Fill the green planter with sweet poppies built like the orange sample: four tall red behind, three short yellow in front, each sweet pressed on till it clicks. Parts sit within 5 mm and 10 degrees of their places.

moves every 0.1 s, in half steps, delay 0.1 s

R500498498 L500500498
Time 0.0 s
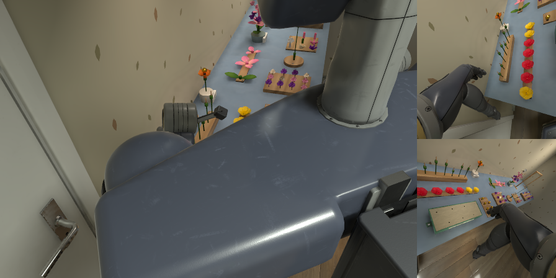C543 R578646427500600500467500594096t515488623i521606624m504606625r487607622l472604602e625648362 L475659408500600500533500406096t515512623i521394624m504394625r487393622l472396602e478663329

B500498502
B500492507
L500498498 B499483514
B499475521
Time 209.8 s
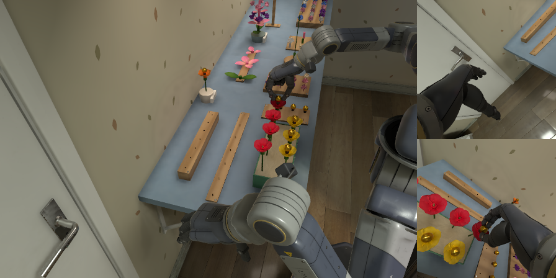C543 R553668477498600497405499533017t515530624i524564625m506562626r490540563l478539558e652630497 L497644331500600500583500445096t515512623i521394624m504394625r487393622l472396602e551657291

hold
hold
R502502500t500507498i500497499m500496498
R500504502498500500500t501513496i499494498m500494497r500501498l501501498
R499504504t502519494i499491497m500491496r500500497
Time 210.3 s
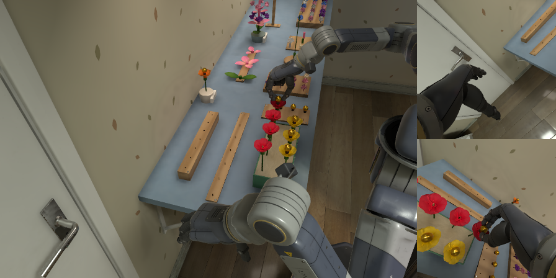C543 R553668477498600497405499532016t515531624i524563625m506562625r490541563l478539558e652630497 L497644331500600500583500445096t515512623i521394624m504394625r487393622l472396602e551657291

R497502507r500500497l501501498
R499502504m499491497r500500497l500501498
R500504500t501517494i498491497l500500498
R502508500t501518494m499490496r500501497l500500498
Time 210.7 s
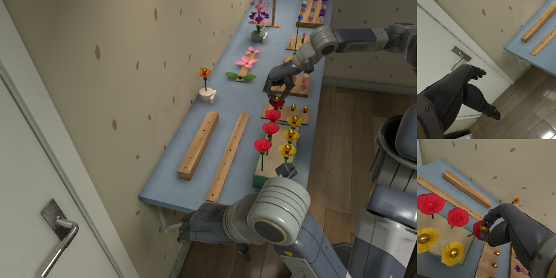C543 R552669478498600496405499533013t515533624i524563625m506561625r490541560l479541555e652631497 L497644331500600500583500445096t515512623i521394624m504394625r487393622l472396602e551657291

R504512499t501520493i498490497m500490496l500501498
R504514499t502522491i498489496m500489495r500501498l500501498
Rt502524490i498488496m500488495r499501498l500501498
R502504502
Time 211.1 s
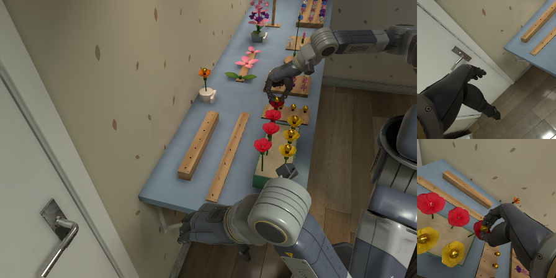C543 R552670478497600496405499533013t515533624i524563625m506560625r490542557l478541552e652632497 L498644330500600500583500445096t515512623i521394624m504394625r487393622l472396602e551657291

R502498502t502523491i498487496r499501499e499490504
R504498499
R504498497
hold
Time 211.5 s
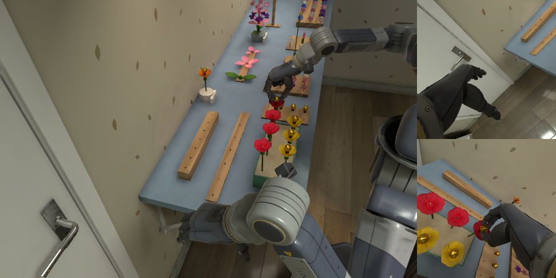C543 R552670478498600496405499533012t515534624i524562625m506560625r490543556l478542551e652631497 L497644331500600500583500445096t515512623i521394624m504394625r487393622l472396602e551657291

hold
R502498502503500495500t501520493i498490497m500490496
R502496502506500489500t500515495i499492498m500493497
R502496502506500487500t500511497i499494499m500494498
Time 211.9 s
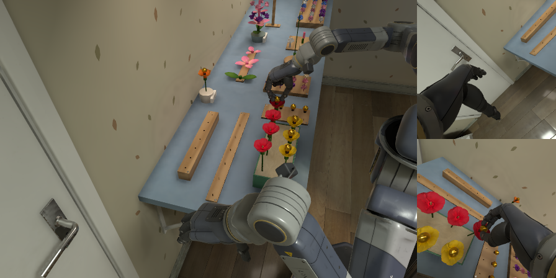C543 R552669479501600498405501533012t515534624i524562625m506560625r489543556l478542551e651630498 L497644331500600500583500445096t515512623i521394624m504394625r487393622l472396602e551657291

R500498500506500487500t500509497i499496498m500496498
R502500500t500508498i499497499
R502502500t500506498m501497499
Rt500505499i499498500m501498499
